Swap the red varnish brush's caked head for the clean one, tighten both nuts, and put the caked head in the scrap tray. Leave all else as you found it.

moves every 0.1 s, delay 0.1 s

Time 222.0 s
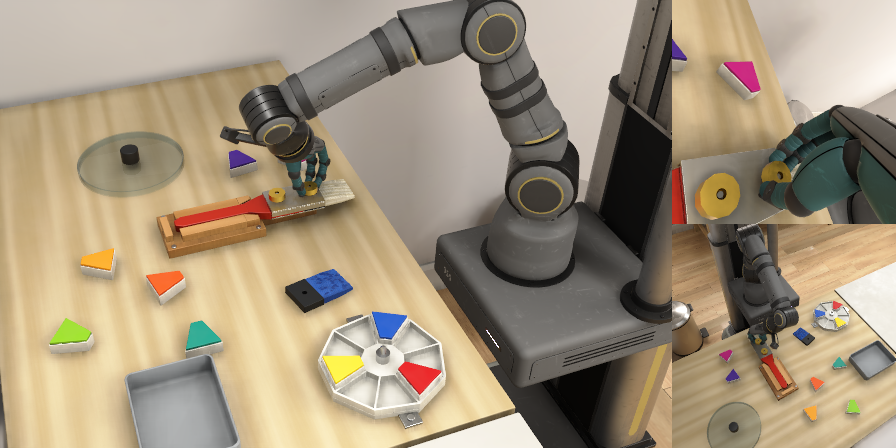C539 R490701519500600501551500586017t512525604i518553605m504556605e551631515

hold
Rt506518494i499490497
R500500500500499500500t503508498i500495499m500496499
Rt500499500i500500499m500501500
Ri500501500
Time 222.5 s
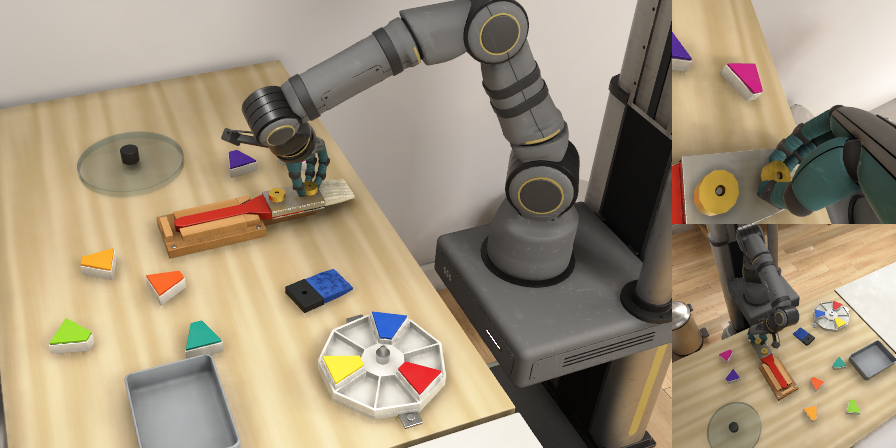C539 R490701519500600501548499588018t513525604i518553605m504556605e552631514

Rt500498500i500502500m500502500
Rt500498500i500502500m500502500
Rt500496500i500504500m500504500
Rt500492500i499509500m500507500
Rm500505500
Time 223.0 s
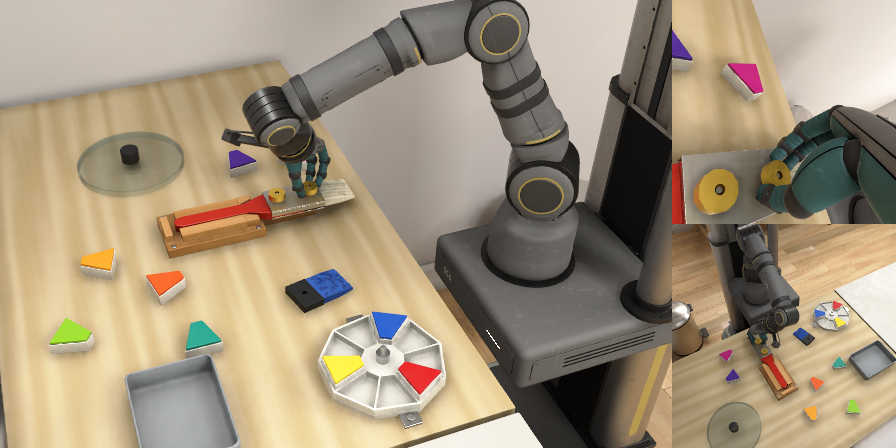C539 R490701519500600501547499588024t512522604i518556605m504559605e552631514

R500499500i500505500
R500491499
R500482498499499500500t501498500i500501500m500501500
R500472489499494500500t501493500i500507500m500507500
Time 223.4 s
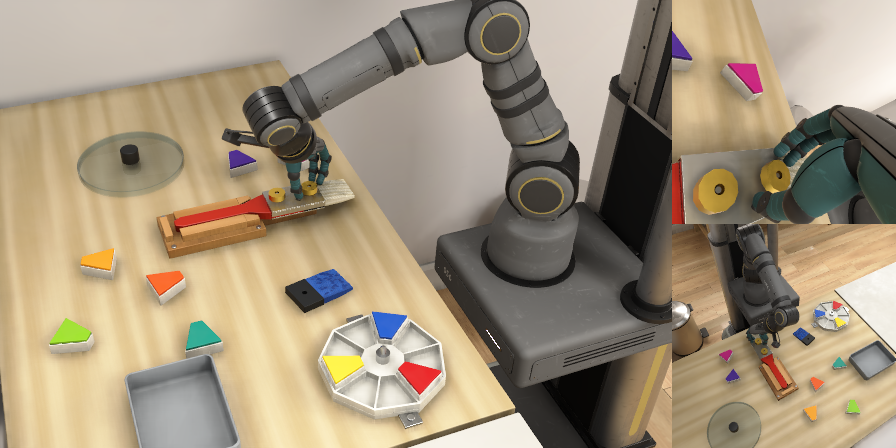C539 R490701519500600501547499588036t512515604i518564605m504564605e552631514

R501467479499488500500t500487500i500512500m500512500
R502472463500477501500t500487500i500513500m500512500
R503481449500468501500
R503490439499461501500m500504500
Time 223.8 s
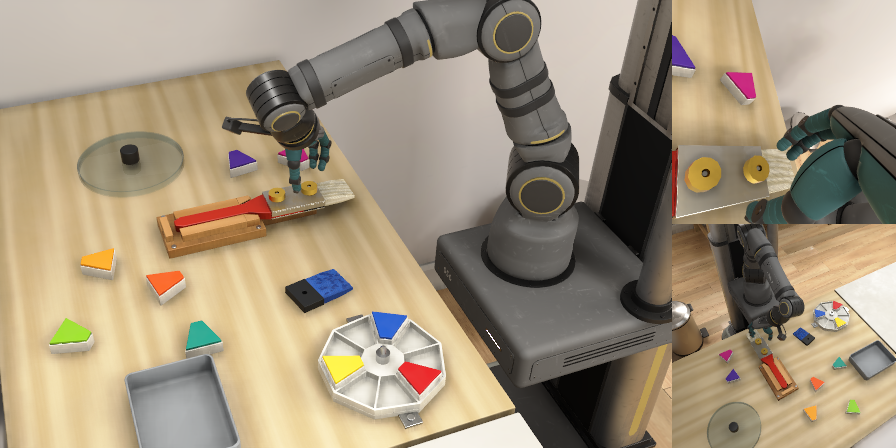C539 R490693515500600500541500591052t513507604i518572605m504572605e556629513

R504496435499458501500
R504499434499457502500
R504501434499457502500
R504505435499458502500
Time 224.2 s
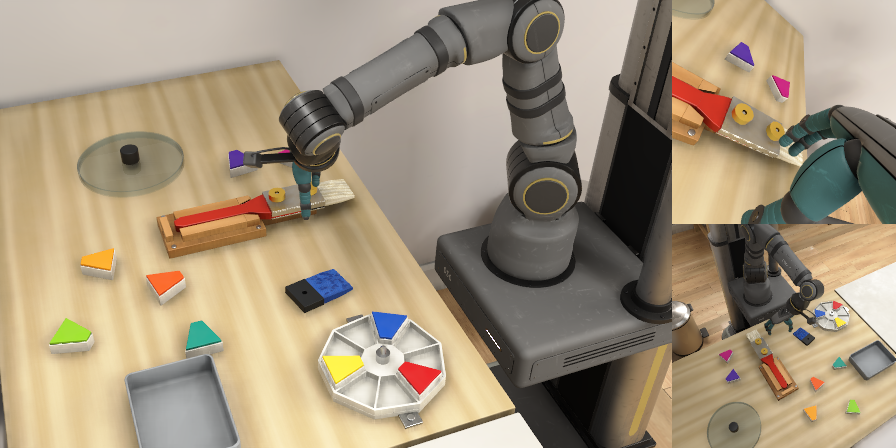C539 R492690495498600499496501600065t513501604i518578605m504578605e562627509

R503508439500460502500
R503515448500466502500
R502519459500473502500
R502521473499483501500
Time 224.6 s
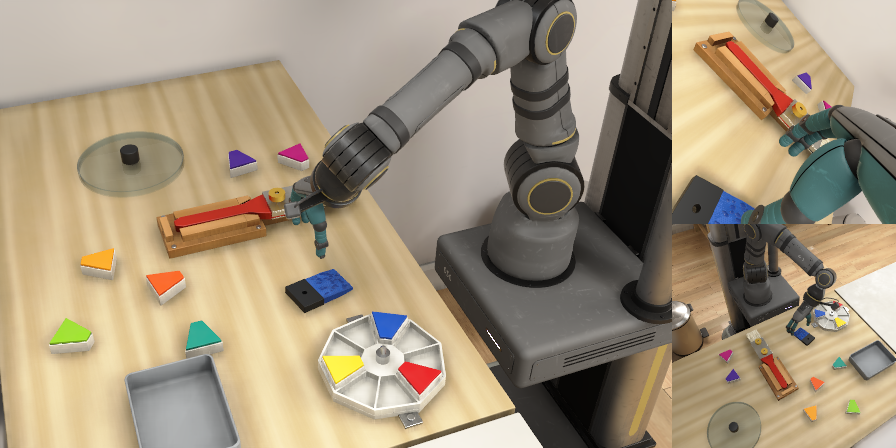C539 R493692475497600498455500589065t513501604i518578605m504578605e565627506

R501520484499490501500
R500514493
hold
hold
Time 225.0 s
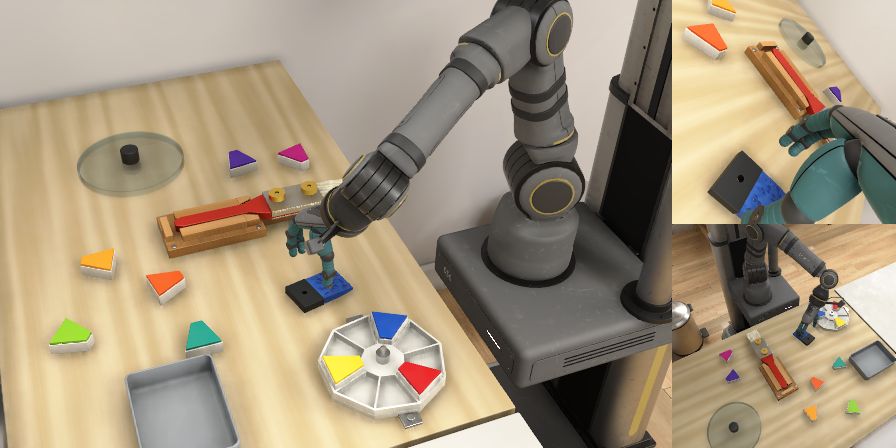C539 R494698468496600497442500581065t513501604i518578605m504578605e563627505

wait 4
R499500501
hold
hold
R499507502
R498514502500501499500
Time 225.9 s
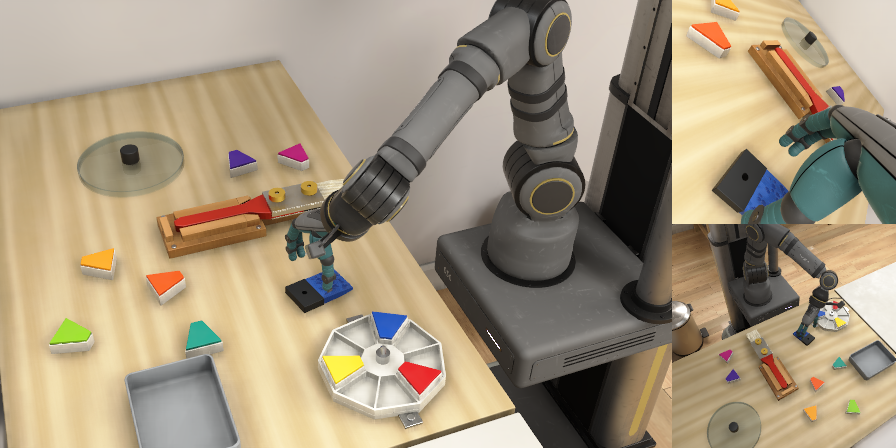C539 R494699468496600497441500581065t513501604i518578605m504578605e563627505

R498521503
R498524502500502500500
R498524502e485505501
R499521502t500505500i500497500m500497500
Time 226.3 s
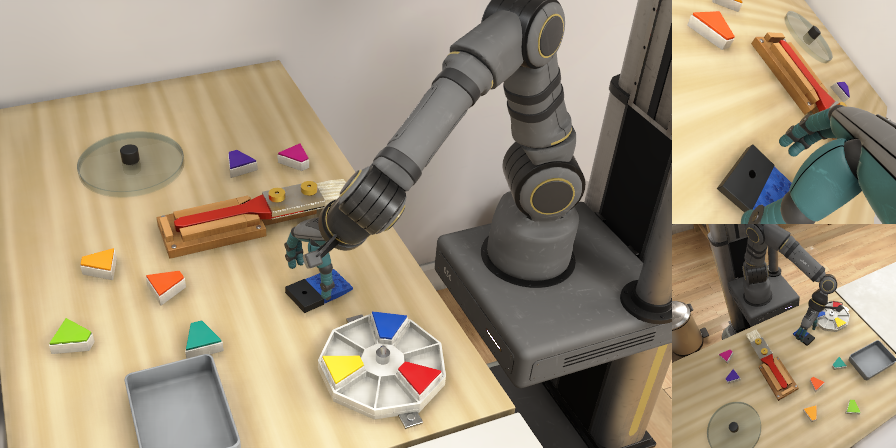C539 R494704469496600497442500581065t513501604i518578605m504578605e561628505

R499514501500500500500t500510500i500491500m500492500
R499508501500499500500t500514500i500487500m500488500
Rt500512500i500488500m500488500
R500501500500498500500t500503500i500499500m500499500
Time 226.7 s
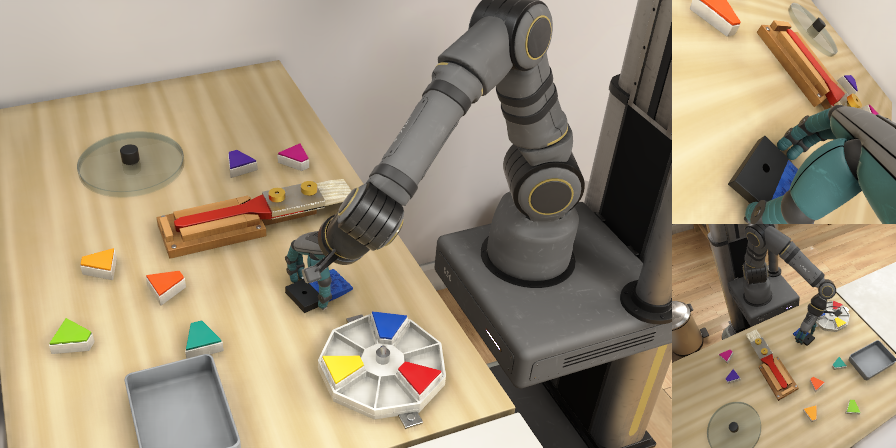C539 R493709469496600497442500582050t513509604i518571605m504571605e557629505

R500500500t501510499i500495499m500500499
Rt501519497i499490499m500498499
Rt501522497i499487499m500494499
Rt501523496i499484498m500492499
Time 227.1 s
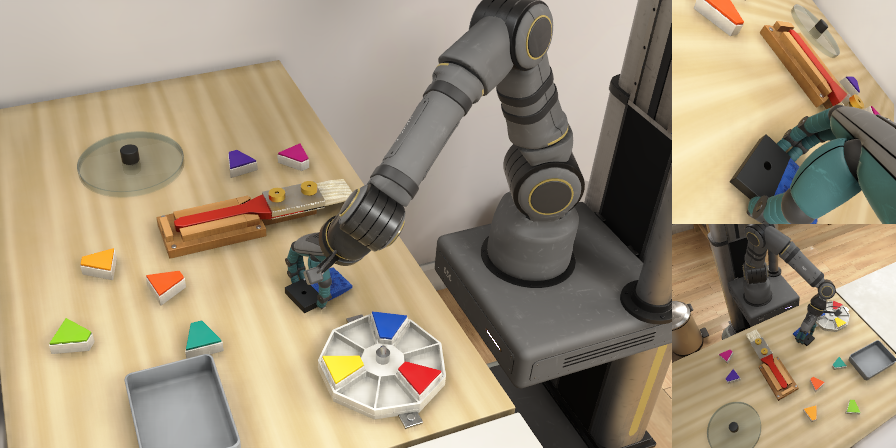C539 R493710469496600497441500581046t513511604i518569605m504570605e558629505

Rm500491499
hold
R499499500
R499491500
R499480500
R499464500500498500500
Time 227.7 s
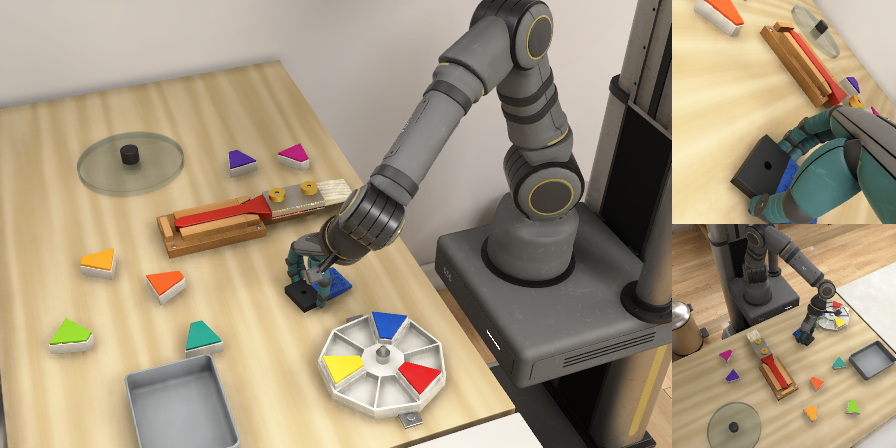C539 R493710469496600497441500581044t513512605i517569605m503569605e558629505

R498453496500494500500
R490451483501483500500
R482457468502472499500
R473471452502462499500
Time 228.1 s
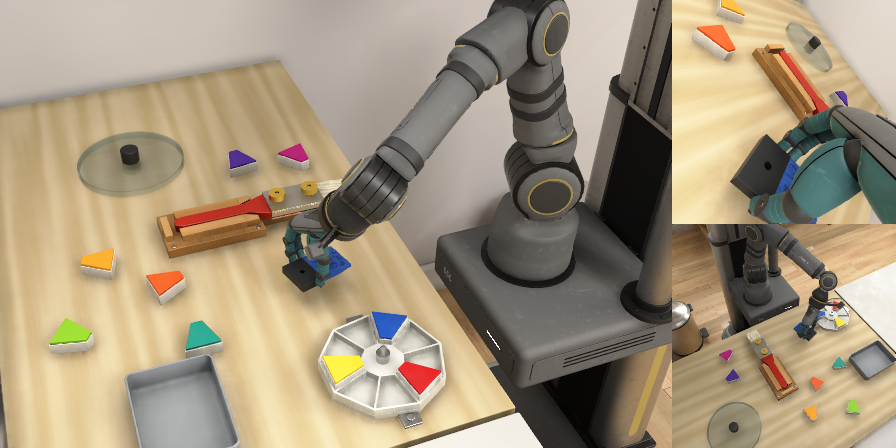C539 R493699468496600497439500579044t513512605i517569605m503569605e563627506

R468484443502457499500
R465494437502455500500
R464498435502454500500
R464500434501454500500
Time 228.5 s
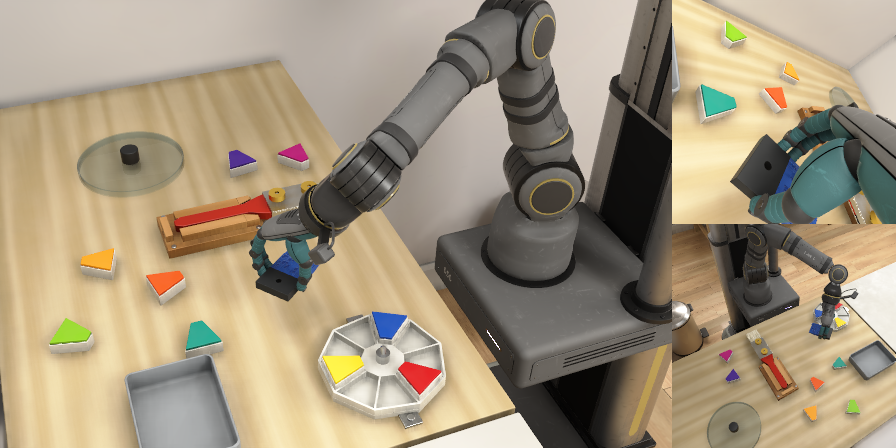C539 R484690452498600498411499545044t513512605i517569605m503569605e557629504

R464501435501454500500e454527489
R466501437500456500500
R467502440500459499500
R471503447500466499500
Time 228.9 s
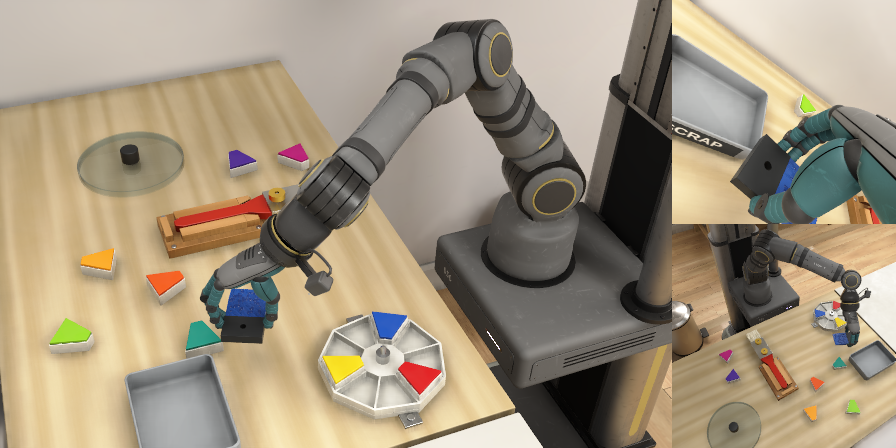C539 R475690434499600500400499504044t513512605i517569605m503569605e543637500

R475505455500474500500
R481507466500484500500
R486508476
R491506486
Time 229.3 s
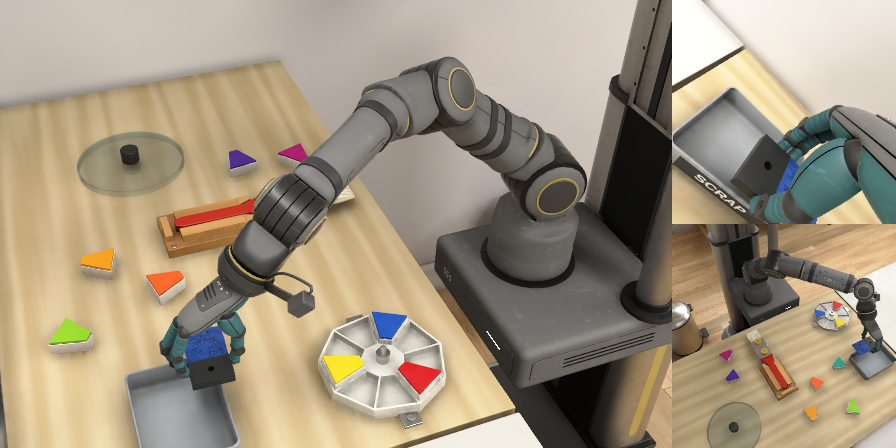C539 R467691418500600501405501469044t513512605i517569605m503569605e533648493

hold
R498501498499499501500
hold
hold
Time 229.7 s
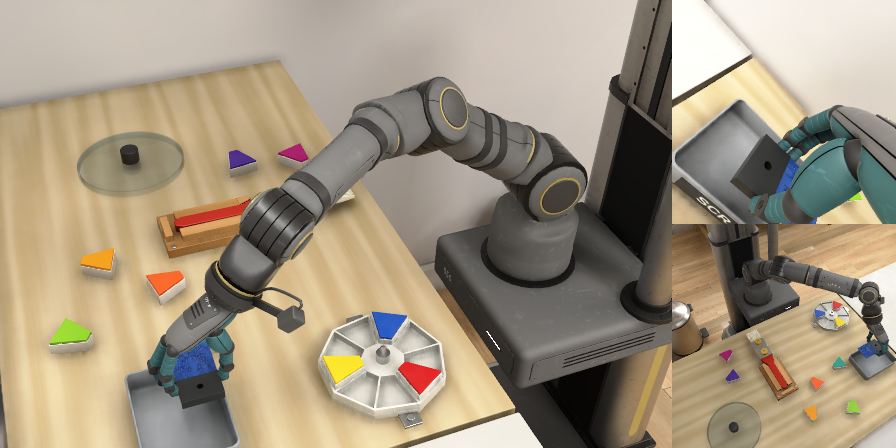C539 R464693413500600501406501465044t513512605i517569605m503569605e532651489

hold
R495504496
R491508491
R488516487
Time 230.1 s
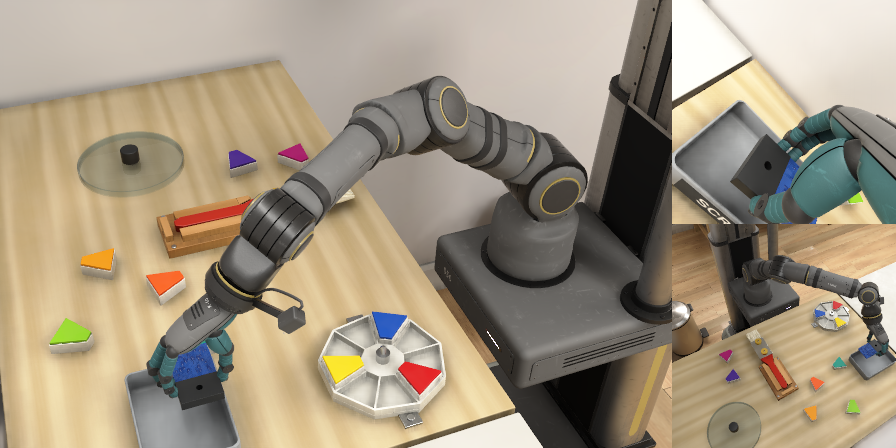C539 R464693412500600500407500464044t513512605i517569605m503569605e532651489

R489522487
R492528492
R495531496
R498528499
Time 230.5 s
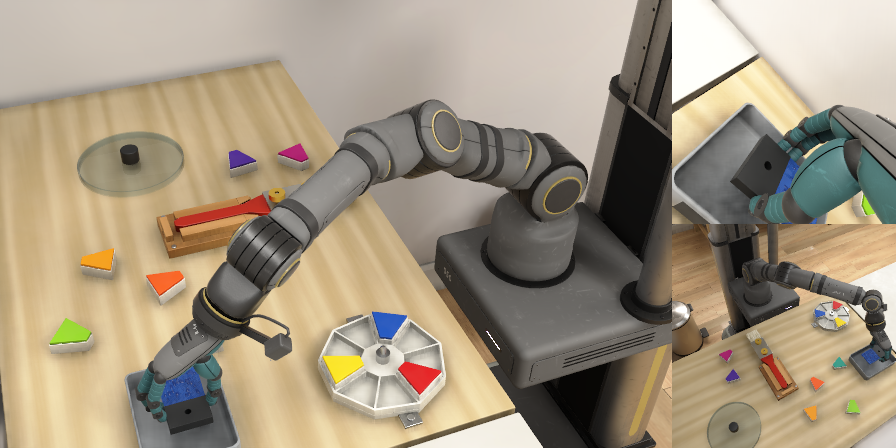C539 R461700408500600500407500464044t513512605i517569605m503569605e530657484

R499524500
R500517500
R500510501t500517497i500488499m501494499
R500505501500499500500t500506500i500496500m500498500
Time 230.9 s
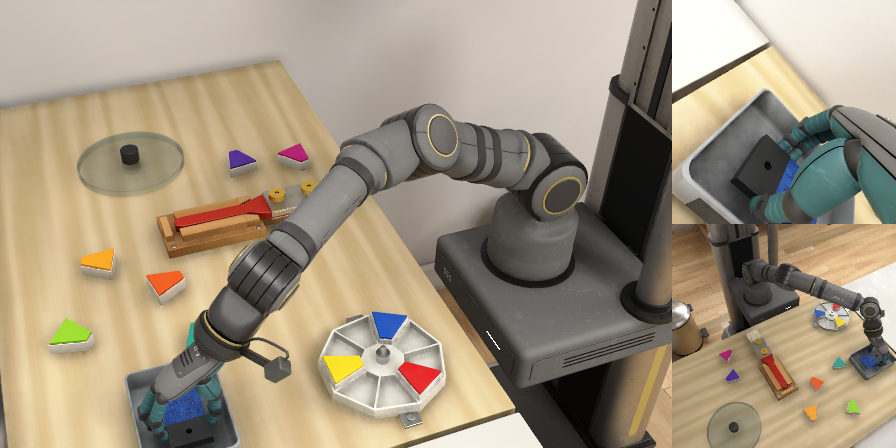C539 R460707408500600500407500464044t513512605i517569605m503569605e529658485

Rt500499500i500501500m500501500
R500500501500498500500t500499500i500501500m500501500
Rt500499500i500502500m500502500
Rt500498500i500502500m500503500
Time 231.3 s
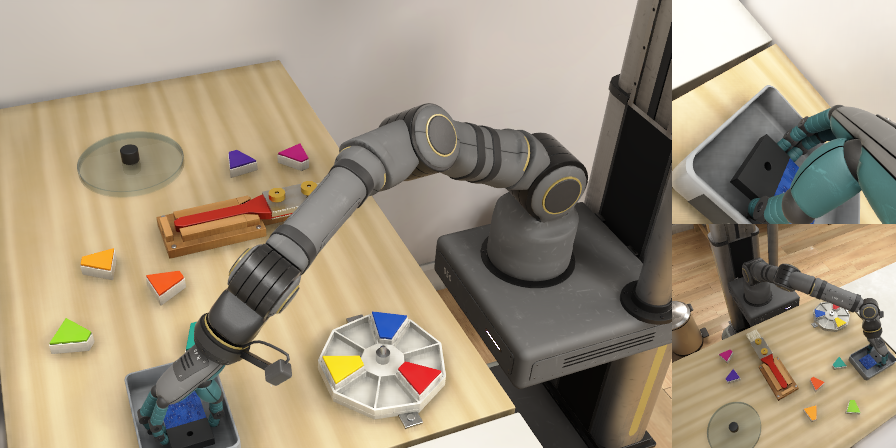C539 R460708408500600500407500463048t512510605i518570605m503570606e528659485

R500499500500499500500t500497500i500504500m500504500
Rm500503500
Rt500497500i500501500m500500499
Ri500499500m500499500
hold
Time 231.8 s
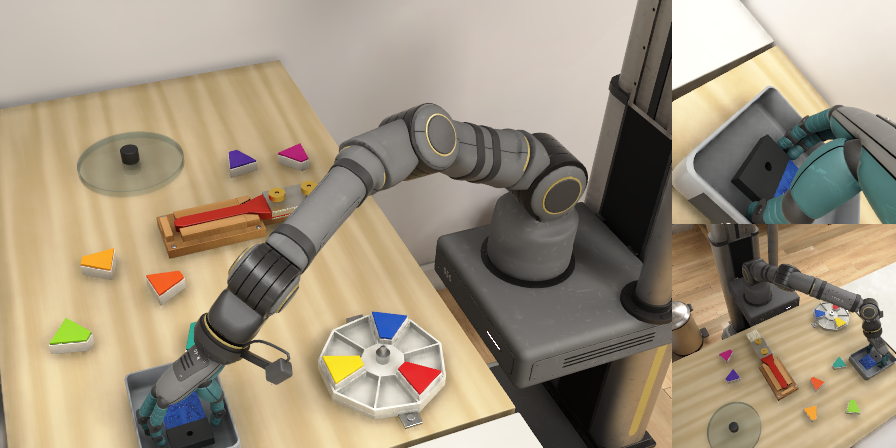C539 R460708408500600500408500462055t512506605i518574605m503573605e528659485

R499498501
R499490501
R500480501
R502466502
R504456504t501496500i500503500m500504500
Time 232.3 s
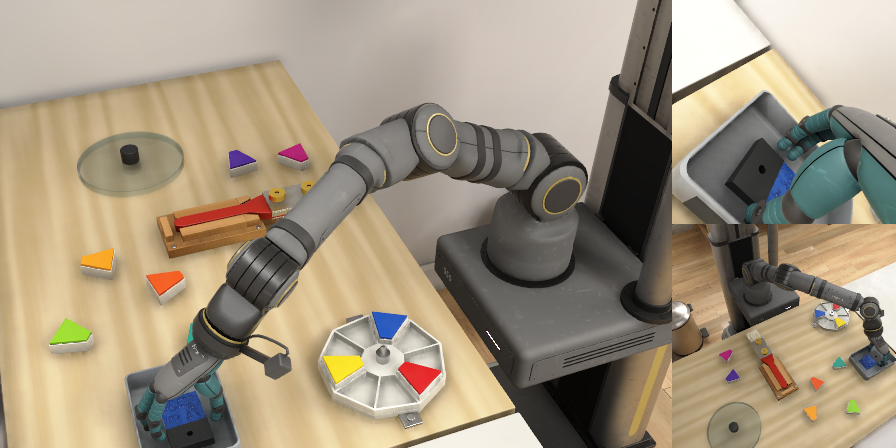C539 R460706408500600500408500462055t512506605i518573605m503573605e529658485

R511452510t501491500i500509500m500509500e507482510
R519452517t500486499i500514499m500514500
R527458525t500487499i500513499m500513500
R533463529
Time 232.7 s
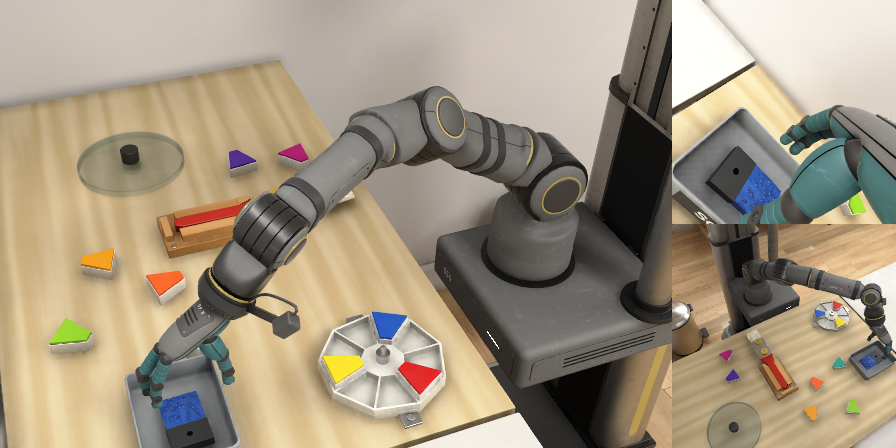C539 R464691411500600500408500462076t513495605i518584605m503583606e531654487

R534470529t500496499
R531475527
R525481522
R518485516
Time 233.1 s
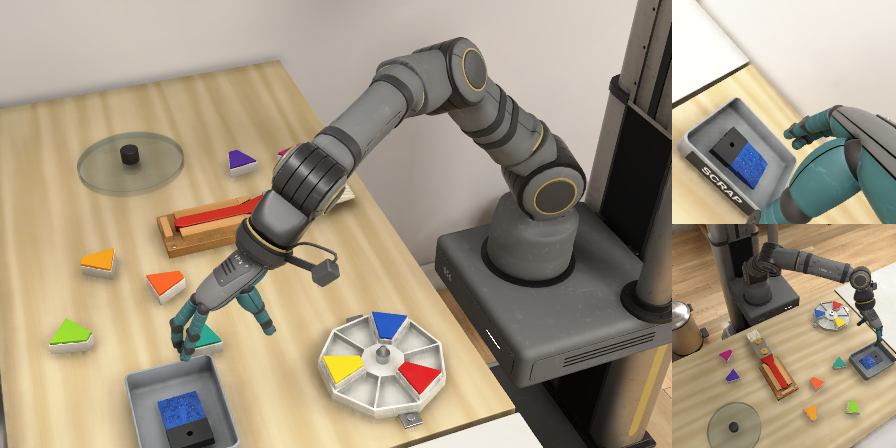C539 R474682420499600500408499462081t512489603i518589604m503589606e537642498

R511491510
hold
hold
hold
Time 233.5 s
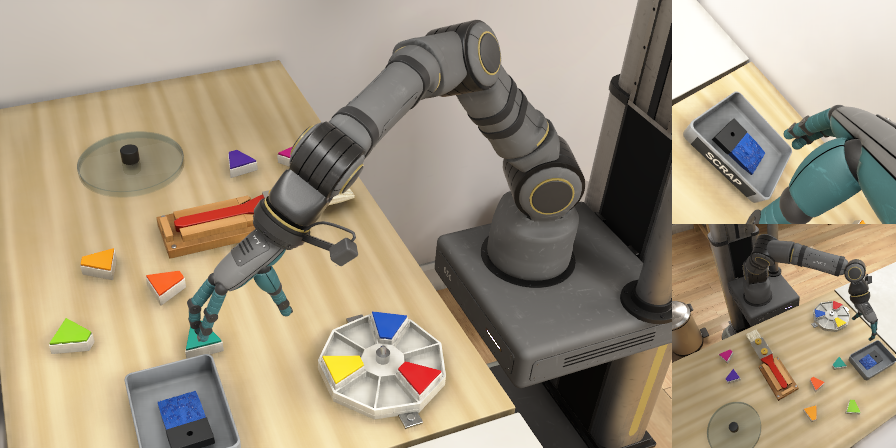C539 R477679423500600500408500462081t512489603i518589604m503589606e542637502

hold
hold
hold
hold
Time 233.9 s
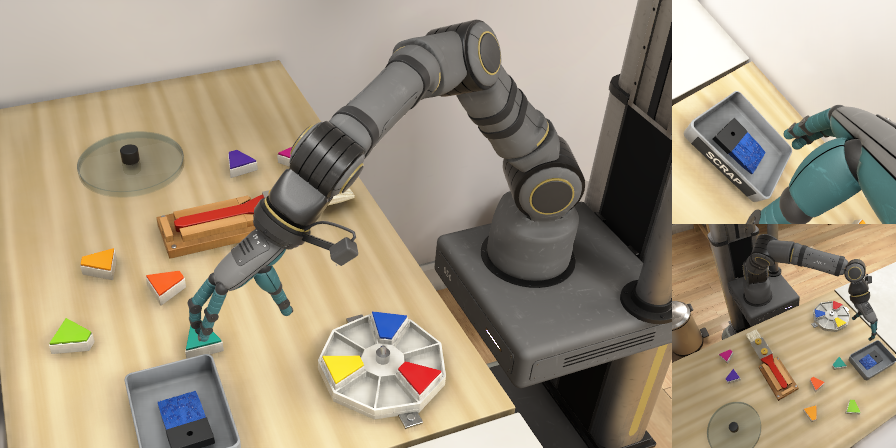C539 R477679423500600500408500462081t512489603i518589604m503589606e542637502

hold
hold
hold
hold
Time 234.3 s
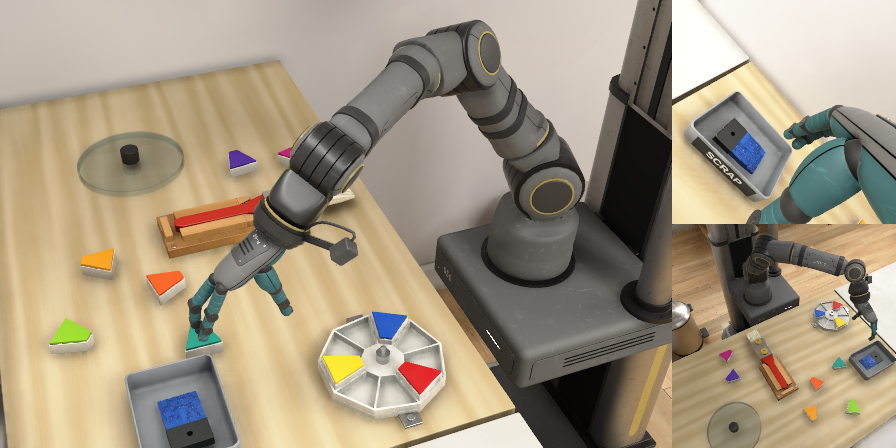C539 R477679423500600500408500462081t512489603i518589604m503589606e542637502

done
